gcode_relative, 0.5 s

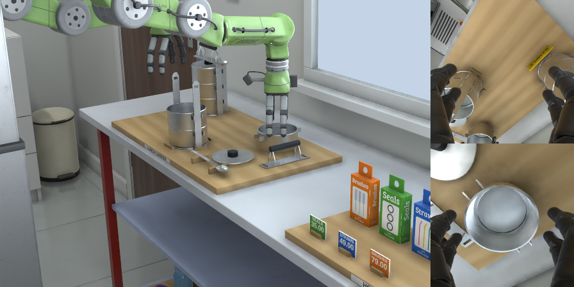R 626 -94 84, -1 1 -100, 59 81 0, 120, tips 18 -68 147, 18 68 147, -18 68 147, -18 -68 147. L 471 248 207, 0 0 -100, 80 60 0, 120, tips 19 68 147, 18 -68 147, -18 -68 147, -18 68 147. Base. Camera -409 -1628 678, 45 83 -33, 87 -49 -4

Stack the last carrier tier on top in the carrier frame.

T1 G91 G1 X1.0 Y0.0 Z-15.6 A0.0 B0.0 C0.0 S120.3
T2 G91 G1 X0.0 Y0.0 Z0.0 A0.0 B0.0 C0.0 S120.3
